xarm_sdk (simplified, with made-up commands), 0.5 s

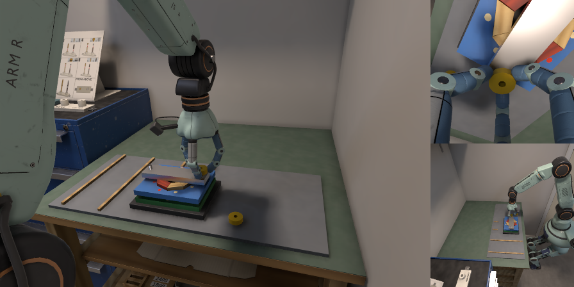R 397 -52 100, -1 0 -100, 100 4 -1, 26, tips 0 -21 146, 18 10 146, -18 11 146. Base. Camera -138 -256 417, 87 27 -41, 28 -96 -4
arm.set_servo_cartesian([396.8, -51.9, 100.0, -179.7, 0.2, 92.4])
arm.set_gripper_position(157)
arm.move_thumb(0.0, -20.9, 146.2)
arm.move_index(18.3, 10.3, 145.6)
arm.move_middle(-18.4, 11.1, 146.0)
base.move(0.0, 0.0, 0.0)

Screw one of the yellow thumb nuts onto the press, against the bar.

arm.set_servo_cartesian([395.7, -51.6, 100.2, -179.6, 0.4, 25.2])
arm.set_gripper_position(70)
arm.move_thumb(0.0, -10.6, 141.5)
arm.move_index(7.1, 3.9, 140.3)
arm.move_middle(-6.4, 1.2, 139.2)
base.move(0.1, 0.0, 0.0)
